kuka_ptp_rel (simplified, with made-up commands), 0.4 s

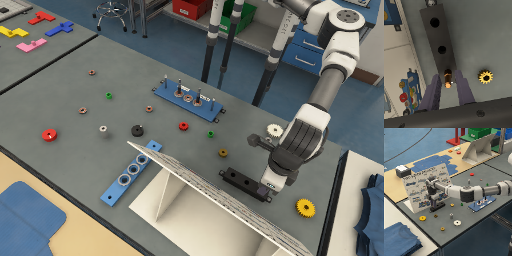R joints -69 90 101 72 86 79 87, 758 341 55, 0 -1 -100, -100 0 0, 25. Torso joints 671. Base. Camera 1132 273 662, -56 -26 -79, -52 85 9

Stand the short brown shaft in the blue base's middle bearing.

PTP_REL {A1 0.26, A2 -0.84, A3 0.58, A4 -0.48, A5 0.52, A6 -0.78, A7 0.10}
